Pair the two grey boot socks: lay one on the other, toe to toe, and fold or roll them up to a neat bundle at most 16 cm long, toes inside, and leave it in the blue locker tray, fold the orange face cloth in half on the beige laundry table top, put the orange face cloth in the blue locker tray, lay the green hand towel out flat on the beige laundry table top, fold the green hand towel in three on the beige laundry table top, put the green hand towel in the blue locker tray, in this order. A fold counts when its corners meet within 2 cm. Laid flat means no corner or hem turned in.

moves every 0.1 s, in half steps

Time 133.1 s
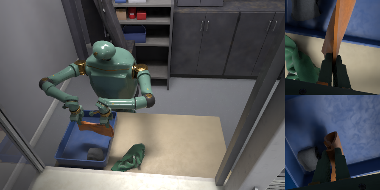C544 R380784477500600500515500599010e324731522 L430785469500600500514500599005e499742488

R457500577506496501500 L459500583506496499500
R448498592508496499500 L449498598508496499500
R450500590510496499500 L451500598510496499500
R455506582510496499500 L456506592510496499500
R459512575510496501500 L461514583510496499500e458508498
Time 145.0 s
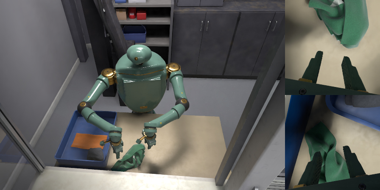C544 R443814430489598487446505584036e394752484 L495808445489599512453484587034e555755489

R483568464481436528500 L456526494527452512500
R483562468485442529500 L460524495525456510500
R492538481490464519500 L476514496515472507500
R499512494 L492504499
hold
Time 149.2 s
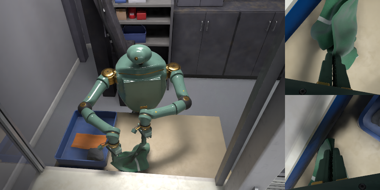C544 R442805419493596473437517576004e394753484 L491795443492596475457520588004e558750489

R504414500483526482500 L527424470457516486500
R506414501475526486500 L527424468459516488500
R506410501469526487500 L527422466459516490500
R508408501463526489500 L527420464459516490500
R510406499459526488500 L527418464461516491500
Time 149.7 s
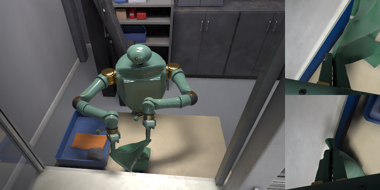C544 R443781419496585448460546579004e387744487 L498773433495580440474557578004e567742490

R510406497459524486500 L527416464465514491500
R510404497461522487500 L529416462467512489500
R512406497465518485500 L527418462469512489500
R514404495467518485500 L527414462471512489500
R514402495469516483500 L527414462473510488500
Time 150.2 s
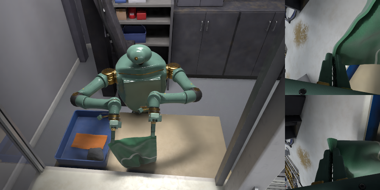C544 R447754418494564423483575564004e385736488 L506750422493560420489579560004e574736492

R516402495471514483500e508466499 L527414464475508488500
R514406495473512486500e510464499 L523416468477506490500
R512410495475510488500 L521420472479506492500
R512414495479508490500 L518424475480504494500
R513416493481506492500 L518424479482504494500
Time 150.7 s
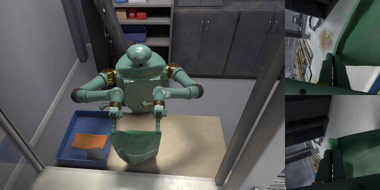C544 R451729416492545411498589546004e389727487 L512728413493543410500590544004e576730494

R511418493481504492500 L516428483484502495500
R510420495482502494500 L514430483486502497500
R510424495484502495500 L511434485486502497500
R506454497490502497500 L507460493
R502484500
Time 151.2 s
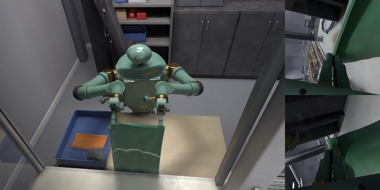C544 R453712415492535407502594535004e394721487 L515713409492535407503594535004e575724495

L500498500
L500500502498500500500
hold
R500498502498500498500
hold
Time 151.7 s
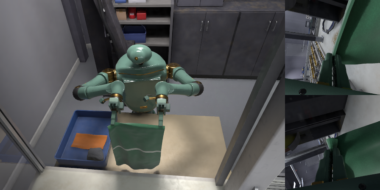C544 R453712415492534406503594534004e394721487 L514713409492534406503594534004e575725495

R500500502
hold
hold
R500498502 L502498502
L502496504
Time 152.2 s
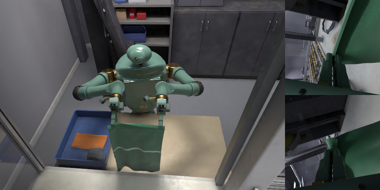C544 R453712415492534406503594534004e393721487 L515713410492534406503594534004e575725495

hold
L500498502
R502498502
hold
R500498502
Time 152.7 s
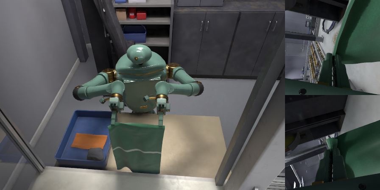C544 R453712415492534406503594534004e394721487 L515713410492534406503594534004e575725495

hold
hold
hold
hold
hold
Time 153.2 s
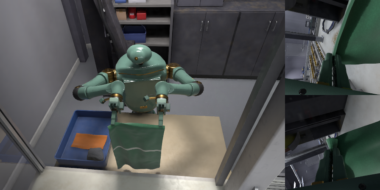C544 R453712415492534406503594534004e394721487 L515713410492534406503594534004e575725495

hold
hold
hold
hold
hold
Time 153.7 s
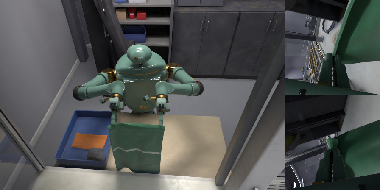C544 R453712415492534406503594534004e394721487 L515713410492534406503594534004e575725495

hold
hold
hold
hold
hold
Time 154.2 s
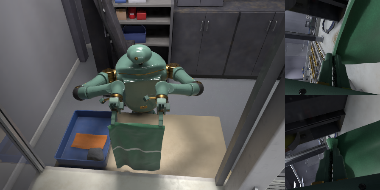C544 R453712415492534406503594534004e394721487 L515713410492534406503594534004e575725495

hold
hold
hold
hold
hold
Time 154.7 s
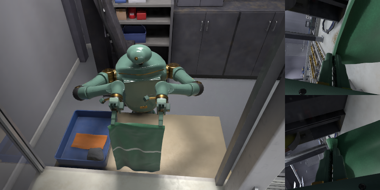C544 R453712415492534406503594534004e394721487 L515713410492534406503594534004e575725495

R500498500 L502498500
R502498498 L502498498 B498501499
R503498494 L504498496500498500500 B497502498
R505498492498498500500 L506498497 B496502497
R505498488 L507498491500498500500 B494502496
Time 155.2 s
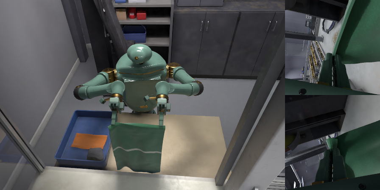C544 R453712414492534406503594534004e394721488 L515713410492534406503594534004e575725495

R505498484500498500500 L505500488500498500500 B493503495
R508498483500498500500 L507498489 B492504493
R512498481498498500500 L511498487500496500500 B490504493
R512498477498496500500 L512498483 B489505493
R510496477 L512496483498496500500 B489505492
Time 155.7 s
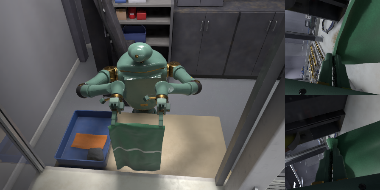C544 R453712415492534406503594534004e397722493 L515713410492534406503594534004e573725498

R512498473498496500500 L514498479 B488505491
R513500471500496500500 L514500479500496500500 B487506490
R513498471500496500500 L514498479500496500500 B486506490
R515498469498496500500 L516496477500496500500 B486506490
R515498467498496498500 L516498477500496500500 B486507489
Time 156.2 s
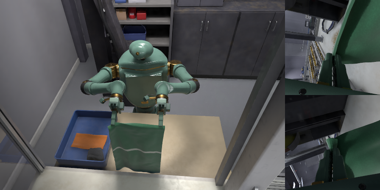C544 R453712414492534406503594534004e402723501 L515713409492535407503594535004e570725501

R515500465498496498500 L516500475498496500500 B485507489
R517498467498494500500 L516498475498494500500 B485506489
R515496469 L514496477 B485506489
R513498467498496500500 L512498477500496500500 B485507489
R517498467498496500500 L518498475500494500500 B485507489
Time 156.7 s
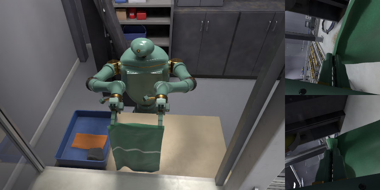C544 R453712415492534406503594534004e409723511 L514713409492535406503594534004e566724506

R517498467498496500500 L518498475 B486507490
R515498471498496500500 L514498479498496500500 B486506490
R513498471498496498500 L512498479 B487505491
R510498473498496498500 L512498481500496500500 B488505491
R512498475500496500500 L512498483 B489505491
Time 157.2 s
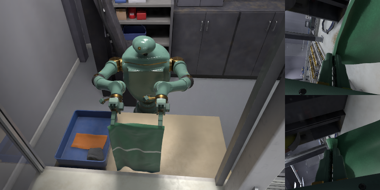C544 R452712415492534406503594534004e417723519 L514713409492535407503594534004e562724510

R512498477500496500500 L512498483500496500500 B489505492
R510496481 L511496485 B490505494
R508498483498498500500 L507498489498498500500 B491504494
R507498485 L507498491498498502500 B493503494
R503498486498498500500 L505500490500498500500 B494503496
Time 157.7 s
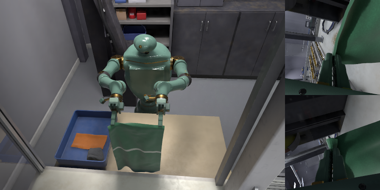C544 R452712415492534406503594534004e425722524 L514713410492534406503594534004e559723514

R505498490 L505498492500498500500 B495502497
R504496496 L504498496 B497501498
R502496498 B498501498
hold
hold
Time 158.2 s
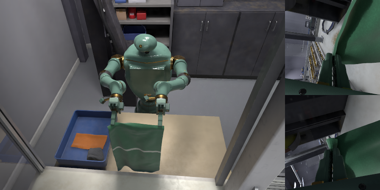C544 R453712415492534406503594534004e428722526 L514713410492534406503594534004e558722515

R500498502 L502498502
hold
hold
hold
hold
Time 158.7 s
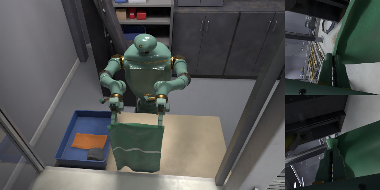C544 R453712415492534406503594534004e428722526 L514713410492534406503594534004e558723515

hold
hold
hold
hold
hold
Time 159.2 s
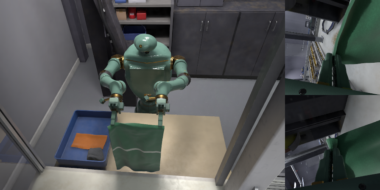C544 R453712415492534406503594534004e428722526 L514713410492534406503594534004e558723515

hold
hold
hold
R504512543504500498500 L504512543504500500500
R509530583508500499500 L509530583508500499500
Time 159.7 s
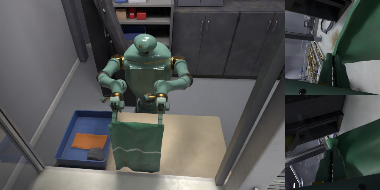C544 R453714421492536407504593535004e424723527 L515715415492536407503593536004e562724515

R506548591512500499500 L510546591512500497500
R505562579516500497500 L507562577516500497500
R502580564520500498500 L507580563520500498500
R503588554522500498500e465522511 L505588553522500498500e534526503
R503588558524500498500 L505588557524498498500e530522505
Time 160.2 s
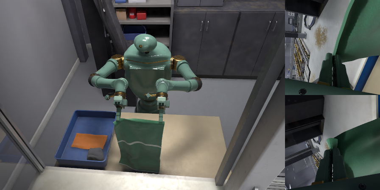C544 R455734440493550413505587549004e407731530 L517735434493551414505586550004e578733515

R504582565526500498500 L505582563524498498500e530522507
R504580569526500498500 L504580569524500498500e528520506
R504578571526500498500 L506580571526500498500
R504578573526500498500 L506578571526500498500
R505578575526500498500 L506580573526500496500
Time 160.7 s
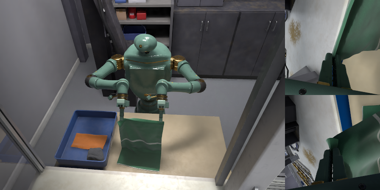C544 R457755458495568426507574567004e399736534 L518757453494568427506573568004e586739517

R506576573528500498500 L506578573526500496500
R504576573528500498500 L506578573528500498500
R503576575528500498500 L506578573530500499500
R503574575530500499500 L506574573528500496500
R505576577532500499500 L507576575530500497500
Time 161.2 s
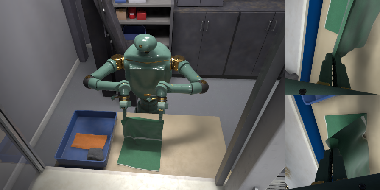C544 R458776478496584446508555583004e395740536 L520777473495584446508554584004e591743519

R505574577532500499500 L505576575530500497500
R505574575530500499500 L505576575530500497500
R503574577530500499500 L505576575530500497500
R505570575528500498500 L506572571528500498500
R506570571524500498500 L506570571524500498500
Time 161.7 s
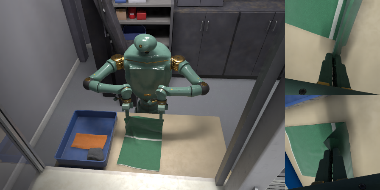C544 R460796498498595469508531595004e393745538 L521797493497595470509531595004e594748521

R504570571522500498500 L506570571522500498500
R504570571522500498500 L506572569522500498500
R504568569520500500500 L506570567520500498500
R504568567518500500500 L506570567516500499500
R504568567516500499500 L506568565516500499500
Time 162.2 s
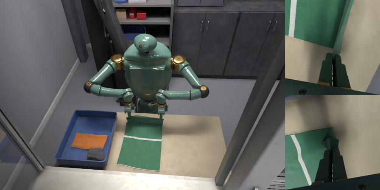C544 R461816516499599487509513599004e391755540 L523817511499599487509513599004e595758523

R504568569516500497500 L506568565516500497500
R504566567516500497500 L506568565516500497500
R504562565516500499500 L506564565516500499500
R501546560510500499500 L509548559e508540521
R499528552506500499500 L510528549504500500500
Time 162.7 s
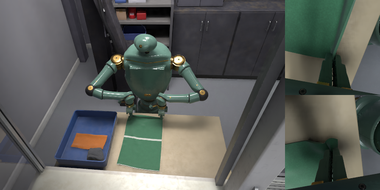C544 R462832533501600499509501600004e391766544 L525833528500600499509501600004e597770528

R499512532 L505512531
hold
hold
hold
R498500500502500502522 L502498498500500498522
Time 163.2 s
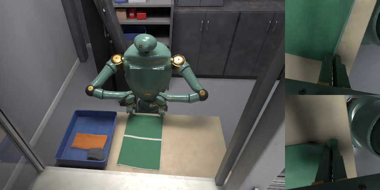C544 R462833536501600499509500600004e391767544 L525834531500600500509500600009e597771529

hold
R498500500500500500500
hold
R500496502 L500496502
R501486508 L499488508
